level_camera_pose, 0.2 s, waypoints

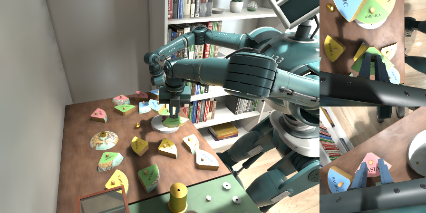R 30 541 976, 34 94 1, 2 1 -100, 26. L 53 462 676, 1 99 17, 100 -1 -4, 11. Base. Camera 616, 0 53 85, 100 1 0
R507635494534594501502501400026 L513615419501599517600499496011 B500500500

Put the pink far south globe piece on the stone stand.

L512612432500598518600499504000
